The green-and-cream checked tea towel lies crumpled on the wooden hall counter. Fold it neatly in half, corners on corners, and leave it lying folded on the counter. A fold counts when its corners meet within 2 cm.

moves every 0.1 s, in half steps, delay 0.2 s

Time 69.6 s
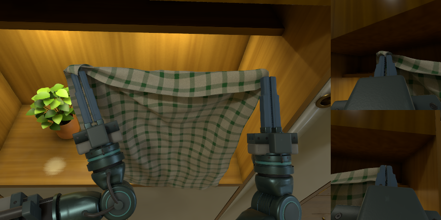C551 R554576335497445584600500503002e536610267 L462576334466446577592500540003e459610279

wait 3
R497512500494500500500 L497522500489500496500
R497528503484500500500 L497546503478500490500
R498544510476500500500 L496562511470502486500
R498552525470500499500 L498564525467506486500
R497550552472500498500 L496556551472510489500
R497540576477500498500 L496544575479512491500
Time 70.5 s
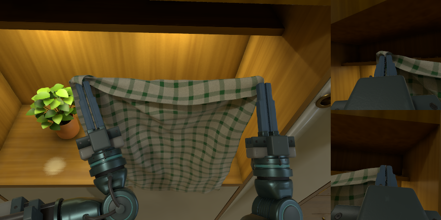C551 R554584337497459591600500503002e535610265 L462588337464464586592500538003e459610276

R497534592483498499500 L496536590485514495500
R495530596484498500500 L498532596486516496500
R497534595483496499500 L497534595483518496500
R497540592480494498500 L497540592481518493500
R497546589477492498500 L496546590478518495500
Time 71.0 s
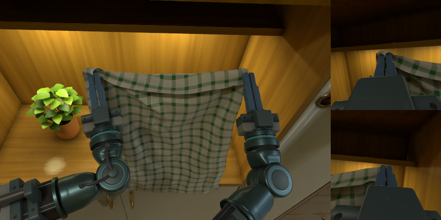C551 R553594361495474597600500505002e538610282 L462598360474480595596500526003e455610290

R496548588475490498500 L497548589476516497500
R496550588475490498500 L496550588475512495500
R497552586475492498500 L497552586475508495500
R497554586476494497500 L497554586475506495500
R499554585475496495500 L497554586475504495500
